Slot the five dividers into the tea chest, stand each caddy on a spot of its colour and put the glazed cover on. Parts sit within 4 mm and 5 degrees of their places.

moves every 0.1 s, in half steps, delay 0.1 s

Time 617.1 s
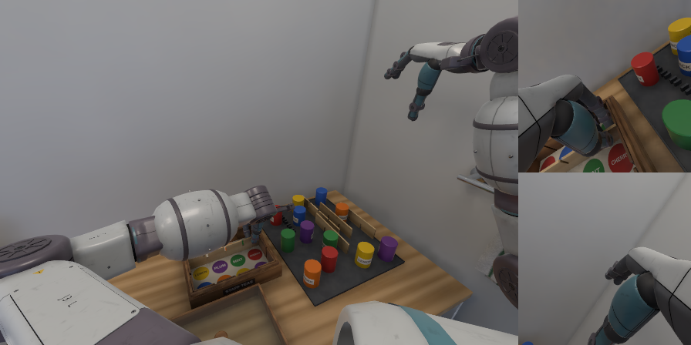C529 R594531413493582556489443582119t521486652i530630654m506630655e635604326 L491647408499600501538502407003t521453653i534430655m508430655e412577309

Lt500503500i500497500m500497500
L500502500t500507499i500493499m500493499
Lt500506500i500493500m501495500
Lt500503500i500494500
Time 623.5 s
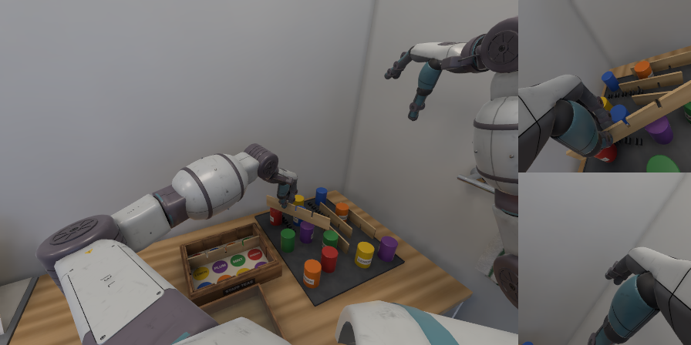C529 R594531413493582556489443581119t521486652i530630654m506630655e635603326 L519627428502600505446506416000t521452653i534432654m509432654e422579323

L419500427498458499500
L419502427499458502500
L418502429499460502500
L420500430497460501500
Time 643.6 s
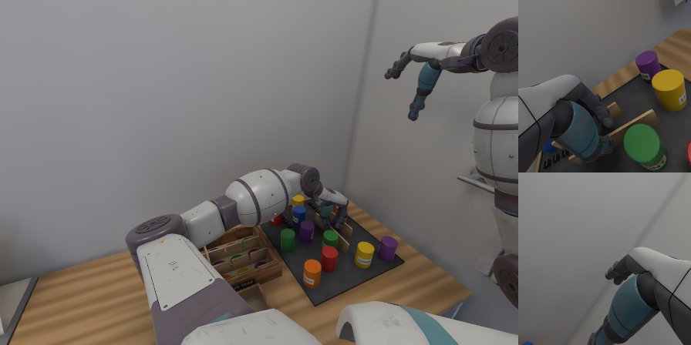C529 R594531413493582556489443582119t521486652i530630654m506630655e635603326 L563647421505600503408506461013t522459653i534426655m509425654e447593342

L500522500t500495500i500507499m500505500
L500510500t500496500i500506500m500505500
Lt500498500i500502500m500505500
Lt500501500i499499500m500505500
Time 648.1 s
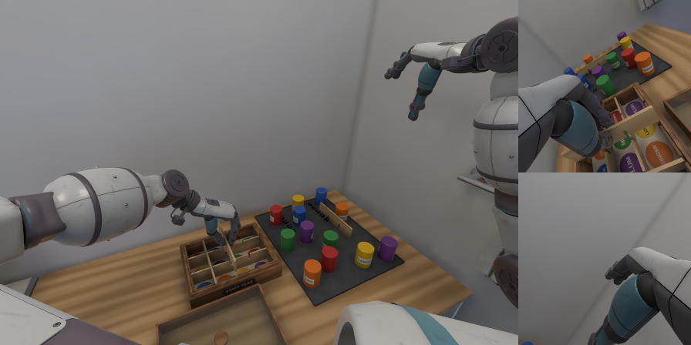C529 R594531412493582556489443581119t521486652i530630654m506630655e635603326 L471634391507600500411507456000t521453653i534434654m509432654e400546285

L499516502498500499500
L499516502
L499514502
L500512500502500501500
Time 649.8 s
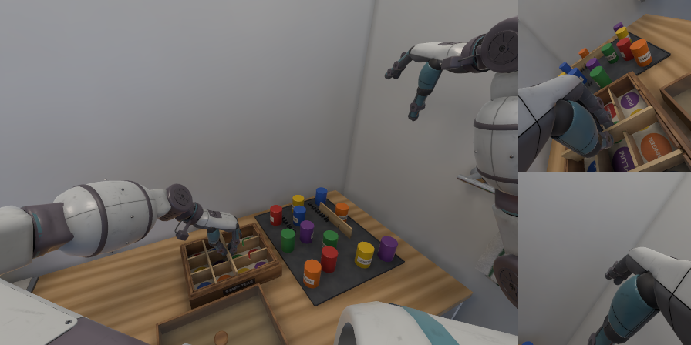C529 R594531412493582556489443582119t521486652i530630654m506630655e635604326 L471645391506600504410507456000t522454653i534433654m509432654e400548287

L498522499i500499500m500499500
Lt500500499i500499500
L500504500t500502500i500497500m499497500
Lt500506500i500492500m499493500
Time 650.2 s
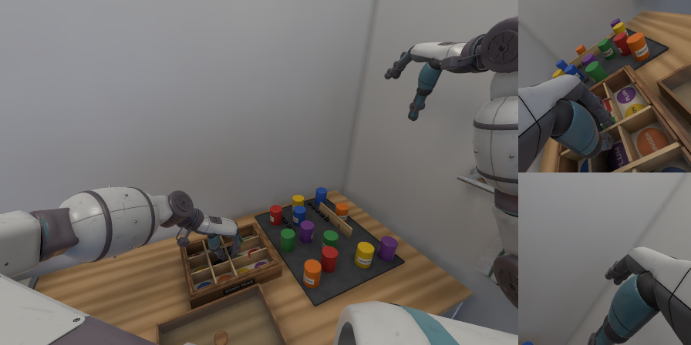C529 R594531413493582556489443581119t521486652i530630654m506630655e635603326 L471649391506600504410507456004t521455653i534431655m509430655e400550289

Li500493500m500494500
Lt500503500i500496500m501497500
L500488500
L500464500
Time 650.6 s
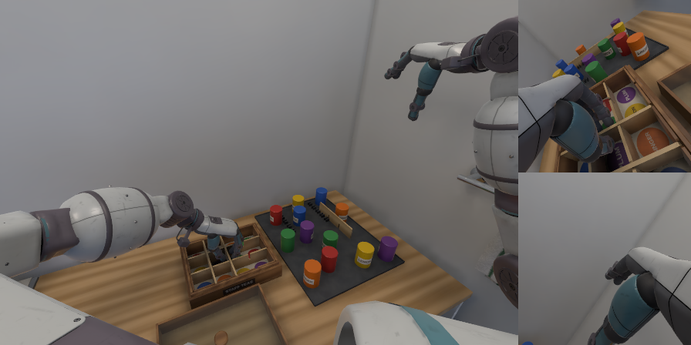C529 R594531413493582556489443582119t521486652i530630654m506630655e635604326 L471650391506600504410507456016t521460653i534424655m509424654e400550289

L508442502
L523428508
L552436518t500499500
L583454528
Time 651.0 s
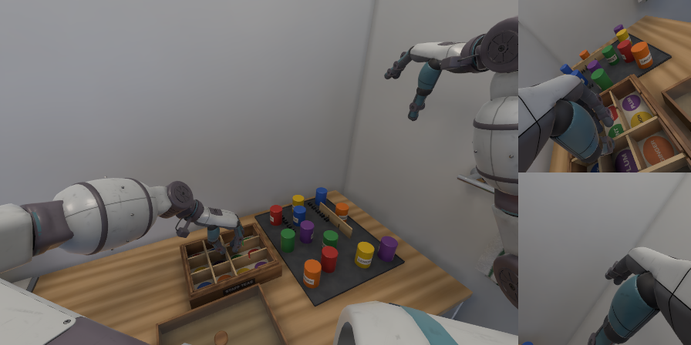C529 R594531412493582556489443581119t521486652i530630654m506630655e635603326 L473640391505600504410507456016t521460653i534424655m509424654e400547287

L607476534
L616490539
L617498540500502500500e533572571
L616500537
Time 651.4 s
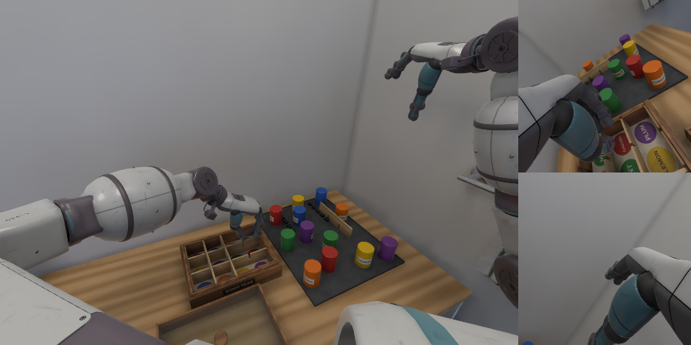C529 R594531413493582556489443582119t521486652i530630654m506630655e635603326 L491633398505600503410506457015t521460653i534424655m509424654e403557296

L618498538
L617502536
L616502538
L616500538500502500500e566552578
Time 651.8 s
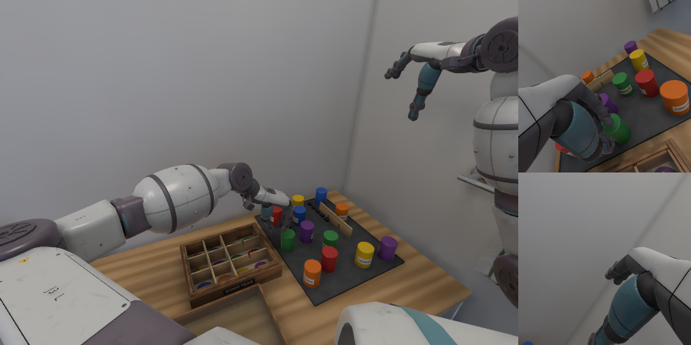C529 R594531412493582556489443582119t521486652i530630654m506630655e635603326 L515633406505600503410506457015t521460653i534424655m509424654e413571312

L616500538e573546579
L616498538502502501500e576540577
L617500536e581540573
L616498538e586534571
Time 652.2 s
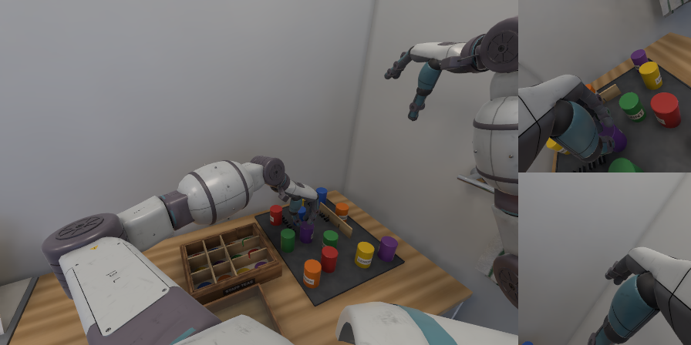C529 R594531413493582556489443582119t521486652i530630654m506630655e635604326 L538634413505600502409506458015t521460653i534424655m509424654e427581328

L616500538e589534566
L615502537503502499500e593528563
L607504534e588522556
L595506530e579516547
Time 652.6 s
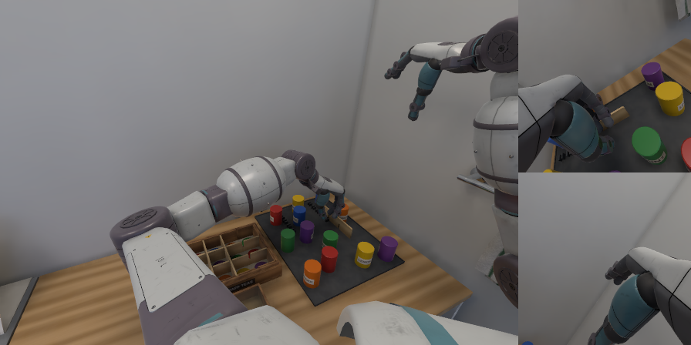C529 R594531413493582556489443582119t521486652i530630654m506630655e635603326 L561633421505600502409506459015t521460653i534424655m509424654e445588342

L572510522
L547516515
L521516507
hold
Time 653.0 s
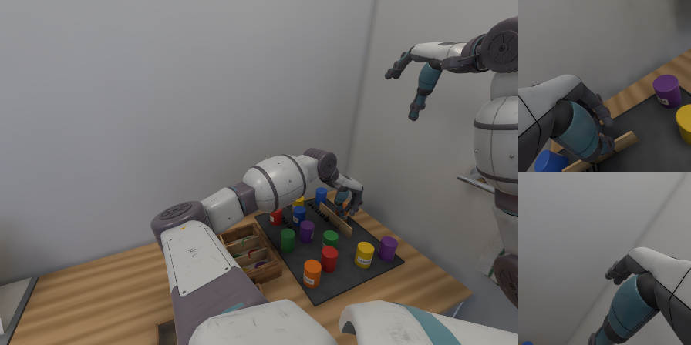C529 R594531413493582556489443582119t521486652i530630654m506630655e635603326 L576635426505600503409506459015t521460653i534424655m509424654e458591350

L500502500500500500500
L500500500
hold
hold
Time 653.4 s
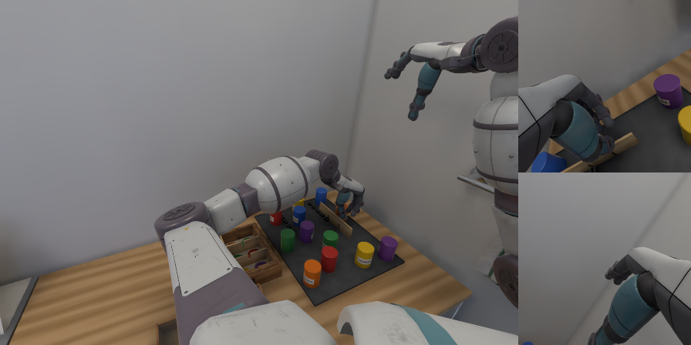C529 R594531412493582556489443581119t521486652i530630654m506630655e635603326 L577636427505600503409506459015t521460653i534424655m509424654e459591350

hold
L498518499
L498538499
L500556500
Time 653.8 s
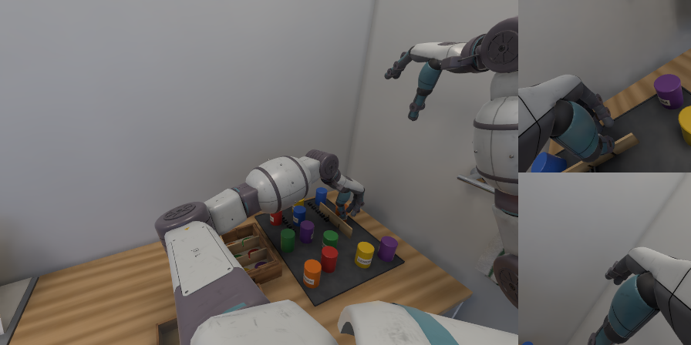C529 R594531412493582556489443581119t521486652i530630654m506630655e635603326 L577637427505600503409506459015t521460653i534424655m509424654e459591350

L500556500t500499500i499502500m500502500
L500548500t500496500i499505500m500505500
L498536499i500505500m500505500
L500520500t500496500i500505500m500505500
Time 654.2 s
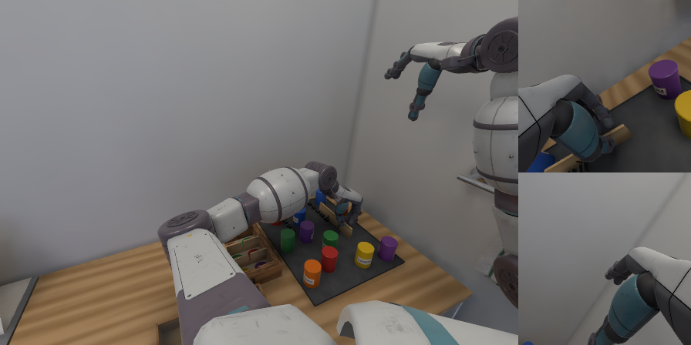C529 R594531413493582556489443582119t521486652i530630654m506630655e635604326 L577648427505600503409506459011t521458653i533426655m509426655e460596349

L500510500t500496500i500506500m500505500
L500504500t500496500i500506500m500505500
Lt500500499i500501500m500501500
Lt501492497i499503498m499503498
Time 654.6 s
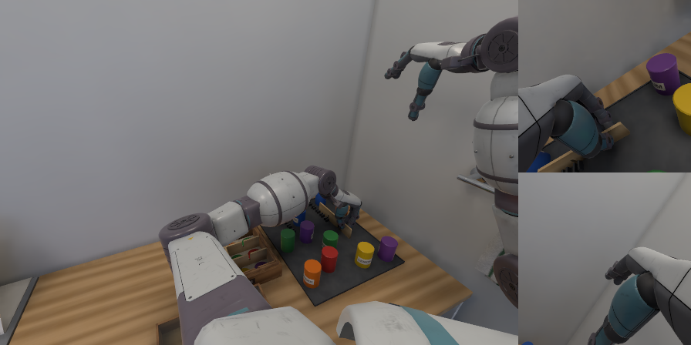C529 R594531412493582556489443581119t521486652i530630654m506630655e635603326 L577651427505600503409506459002t522455653i534432655m509432655e460597348

Lt502484494i498506496m499506496
Lt502479493i498509496m499508495
L500488500t502481493
L500468500m499508496e494482506
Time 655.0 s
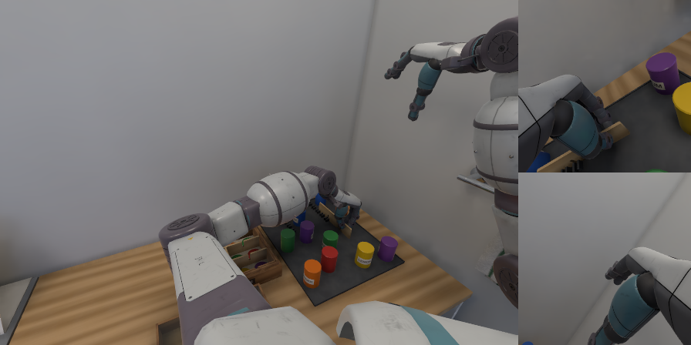C529 R594531413493582556489443582119t521486652i530630654m506630655e635604326 L577651427505600503409506459000t522453652i533433654m509433654e460597348

L500440500i498510496m499509496e492470510
L499418502e492464510
L491414495e485466506
L475426488e472470496
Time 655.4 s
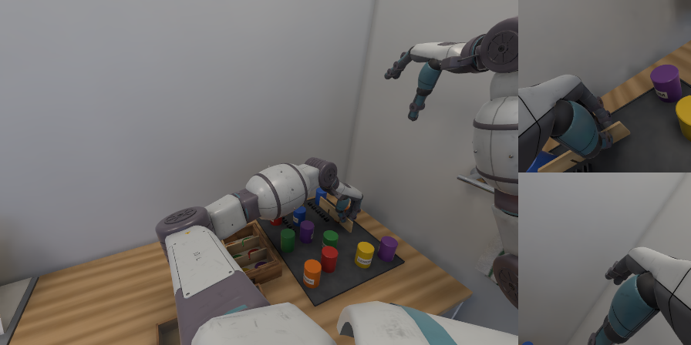C529 R594531413493582556489443582119t521486652i530630654m506630655e635603326 L577641427505600503409506459000t521452652i534433654m508432654e459593349

L448456473500500500500e446478477
L419472464e424476460
L401492452
L393496449
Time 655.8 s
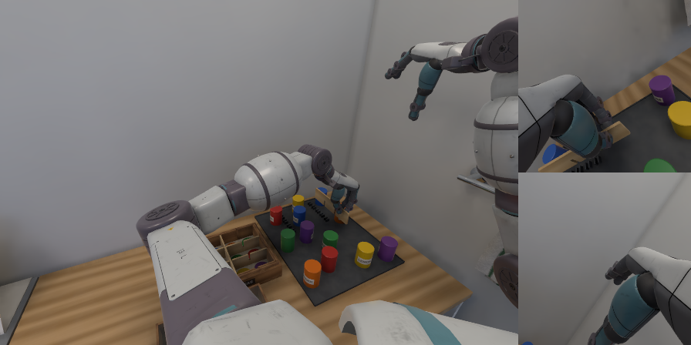C529 R594531413493582556489443582119t521486652i530630654m506630655e635604326 L568630422505600504409506459000t521452652i534433654m508432654e450587346

L394502448
L395500450
L395500450
L393502449
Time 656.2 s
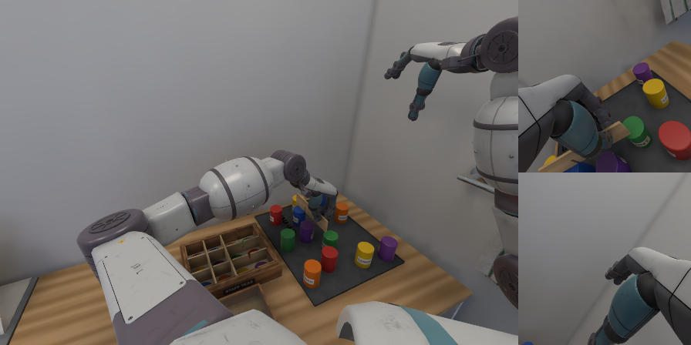C529 R594531413493582556489443581119t521486652i530630654m506630655e635604326 L547630412505600504409507459000t521452652i534433654m508432654e431583332

L392502447
L394500448
L393500449
L393500449
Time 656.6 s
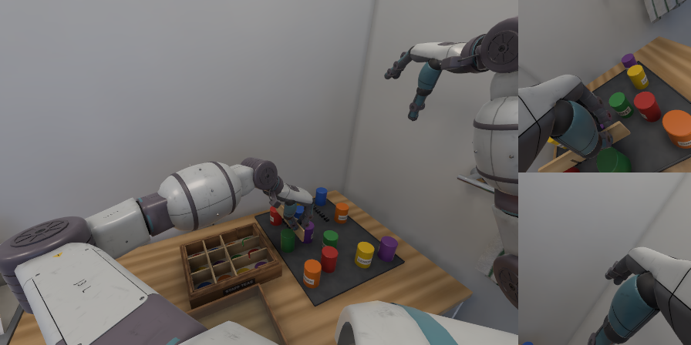C529 R594531413493582556489443581119t521486652i530630654m506630655e635604326 L526630401505600504409506459000t521452652i534433654m508432654e415573315

L393500449
L395500450
L405502454
L415506459497498501500
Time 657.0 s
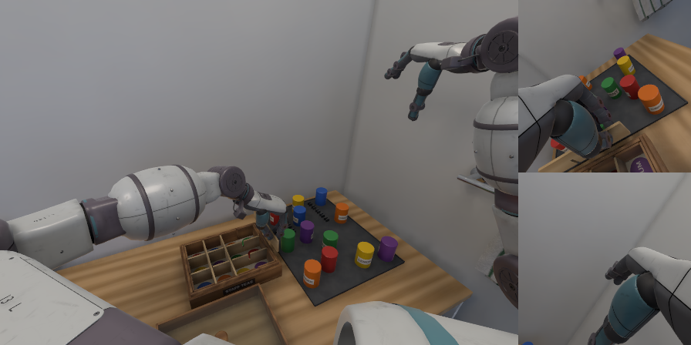C529 R594531413493582556489443581119t521486652i530630654m506630655e635604326 L505630391505600504409506459000t521452652i534433654m508432654e404558298

L437512469
L460516482
L480516491
hold
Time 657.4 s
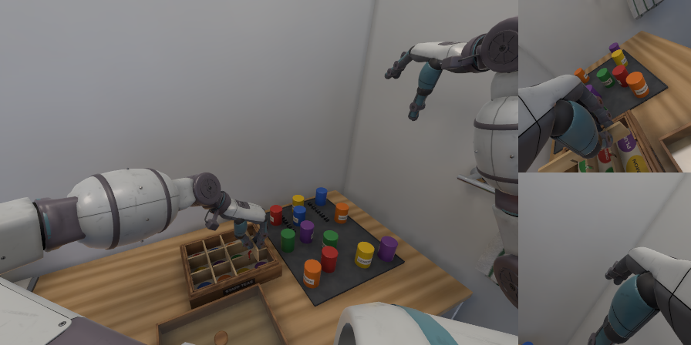C529 R594531412493582556489443581119t521486652i530630654m506630655e635604326 L492632384505600503409506459000t521452652i534433654m508432654e400548288

hold
hold
L503504499498502499500
L503506499497504498500
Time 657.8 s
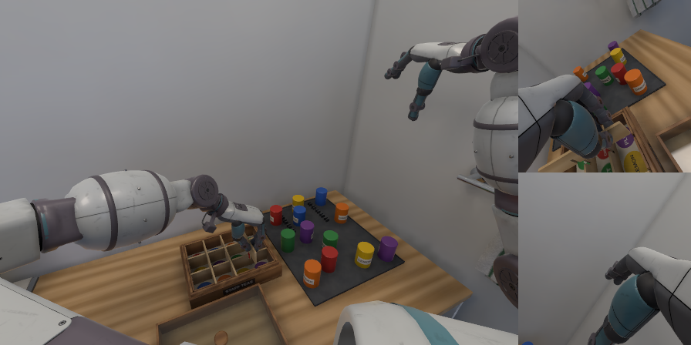C529 R594531413493582556489443582119t521486652i530630654m506630655e635604326 L491633383505600503409506459000t521452652i534433654m508432654e400547287

L502510501495502497500
L498512503495500497500
L499516502
L500516500
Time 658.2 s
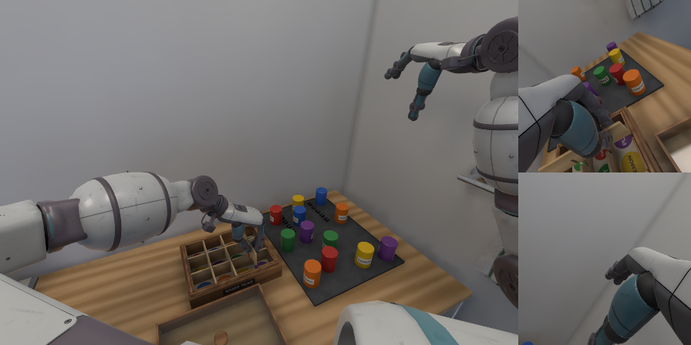C529 R594531413493582556489443582119t521486652i530630654m506630655e635603326 L491635384507600500409506459000t521452652i534433654m508432654e400549289

L500514500
L499512502502500501500
L500516500507500504500
L502518497509500505500t501483494
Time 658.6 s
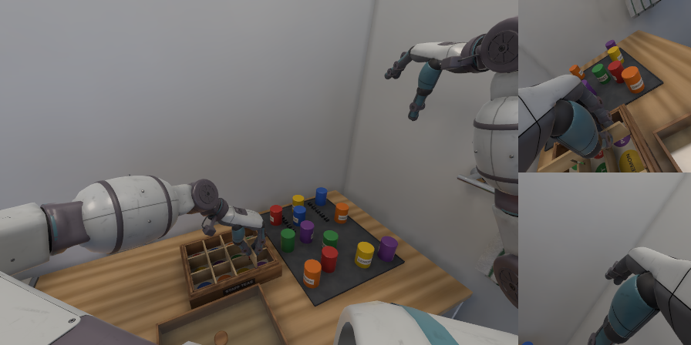C529 R594531413493582556489443582119t521486652i530630654m506630655e635603326 L491638384507600500409506460000t521452652i534433654m508432654e401550289

L503514495510500503500
L503508495
hold
hold
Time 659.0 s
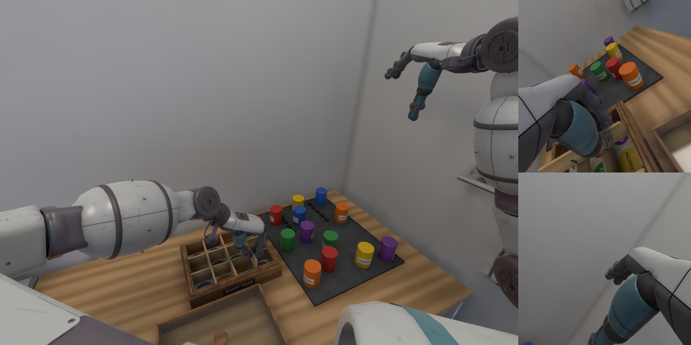C529 R594531413493582556489443581119t521486652i530630654m506630655e635603326 L492640383505600505409506460000t521452652i534433654m508432654e400549289

L500500500
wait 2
L500516500
L500530500t501487495i498508497m500507496
L500540500t500496499i499503499m500502499
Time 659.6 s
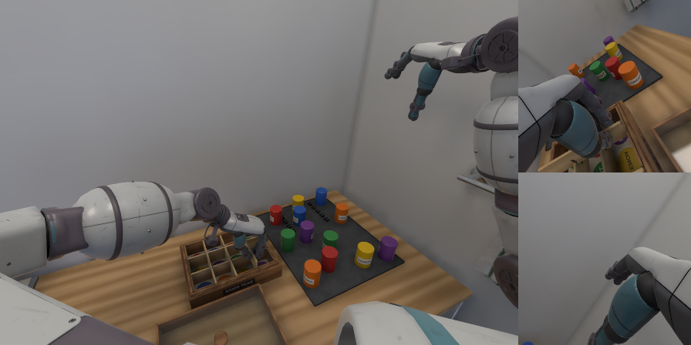C529 R594531412493582556489443581119t521486652i530630654m506630655e635603326 L492642383505600505409506460000t521452652i534433654m508432654e401550289

L500538500t500501500i500499500m500499500
L500530500
L498520499i500499500m500499500
L500510500t500500499i500499500m500499500
